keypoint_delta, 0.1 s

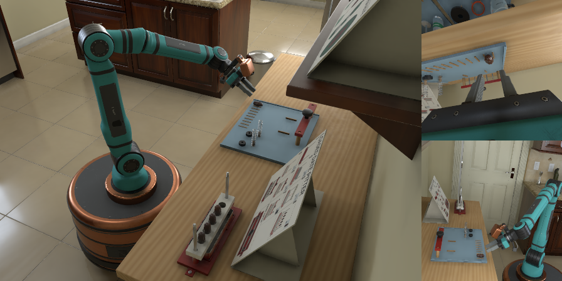R 197 873 1523, 73 59 -35, 43 0 90, 35. Base. Camera 948, 1 61 80, 100 -1 0

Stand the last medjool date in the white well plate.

R506513498500501500500501500 B500500500
